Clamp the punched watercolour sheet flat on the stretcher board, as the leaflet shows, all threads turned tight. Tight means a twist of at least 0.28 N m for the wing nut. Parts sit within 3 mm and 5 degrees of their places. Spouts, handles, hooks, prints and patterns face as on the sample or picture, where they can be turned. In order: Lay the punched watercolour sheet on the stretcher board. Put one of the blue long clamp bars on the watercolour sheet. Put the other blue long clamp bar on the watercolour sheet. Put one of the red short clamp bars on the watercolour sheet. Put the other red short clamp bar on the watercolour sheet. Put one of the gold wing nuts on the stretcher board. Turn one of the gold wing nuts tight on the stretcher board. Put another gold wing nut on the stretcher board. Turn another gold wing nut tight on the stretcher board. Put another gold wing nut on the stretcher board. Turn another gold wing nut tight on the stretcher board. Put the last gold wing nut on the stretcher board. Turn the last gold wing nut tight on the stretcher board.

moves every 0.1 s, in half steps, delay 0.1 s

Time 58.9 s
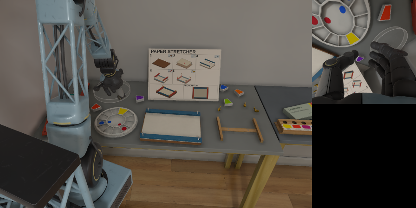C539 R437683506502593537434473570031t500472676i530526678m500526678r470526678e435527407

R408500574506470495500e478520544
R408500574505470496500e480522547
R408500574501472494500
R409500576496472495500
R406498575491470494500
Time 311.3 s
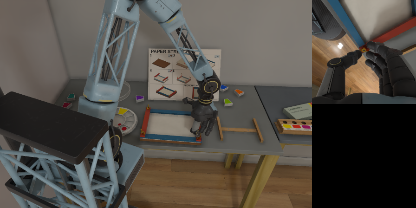C539 R544695444500600500556500583011t500481676i530516678m500516678r470516678e476532429

R500500500500396500500e516494471
R500500500500396500500
R498502501500398500500
R500512500
R500528500500500500500
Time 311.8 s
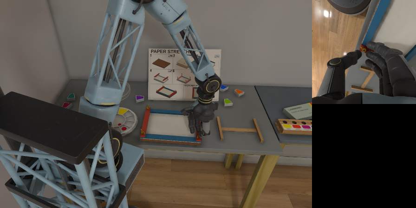C539 R544695445500600500468500595011t500481676i530516678m500516678r470516678e480530421

R501528502500554500500
R500514500500588500500
R499500498500604500500e480506537
R499500498500606500500
R500500500500606500500
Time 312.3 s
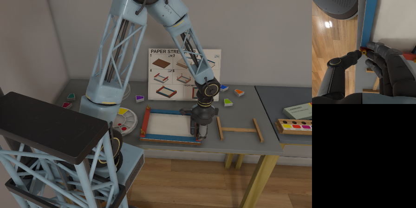C539 R544699445500600500520500598013t500481676i530516678m500517678r470516678e480533430

R499500498500606500500t500501500e477512542
R499500498501606502500m500498500
R499502498500606500500
R499502498500606500500e473518548
R500500500500606500500
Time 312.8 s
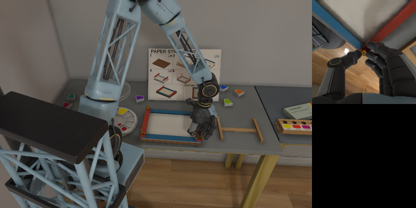C539 R544699444500600500587500550012t500481676i530516678m500517678r470516678e476535438

R499500498500606500500m500498499
R499502498498606501500
R498502501500592503500e476524548
R498500501500574500500
R499500498500552500500
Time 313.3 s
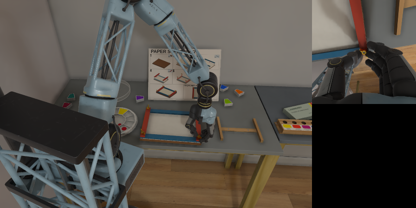C539 R543699444500600500592500462012t500482676i530516678m500516678r470516678e469541450

R500500500500534500500
R500500500500518500500
R500500500
hold
hold
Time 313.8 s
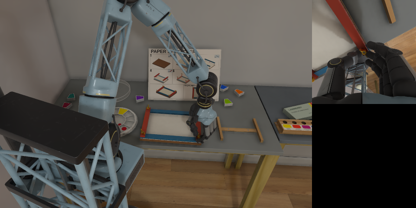C539 R543699444500600500578500437011t500482676i530516678m500516678r470516678e467543454

hold
hold
hold
hold
hold
R500500500500528500500
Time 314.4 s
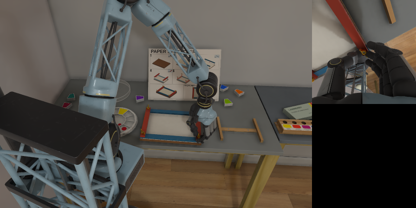C539 R544699444500600500578500437011t500482676i530516678m500516678r470516678e467543454

R500500500500558500500m500498500e484520535
R498500501500574500500
R498500501501574502500
R500500500501574502500
R500500500498574501500e480534543
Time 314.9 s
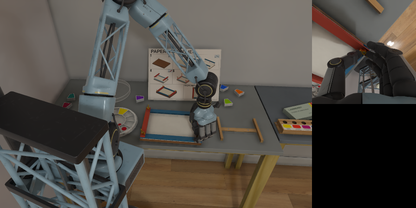C539 R543699444500600500543500409012t500481676i530516678m500516678r470516678e463547460

R498500501498572501500
R500500500500568500500m500498499e480534540
R500500500500544500500
R498500501500518500500t500502499
R500500500
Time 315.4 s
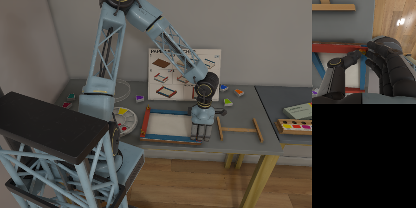C539 R543699444500600500486500401012t500481676i530516678m500516678r470516678e458555470

hold
R500500500500504500500
R500500500500526500500
R500500500500550500500t500502499
R500500500498564501500t500503499
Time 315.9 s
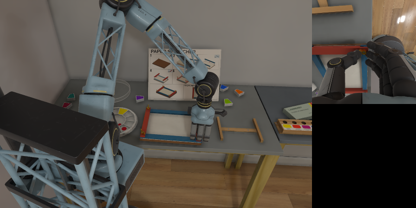C539 R543699444500600500474500403012t500481676i530516678m500517678r470516678e457557472

R500500500500566503500m500496498
R500500500501566502500e487534532
R500500500500566500500
R500500500500566500500
R500500500500562500500
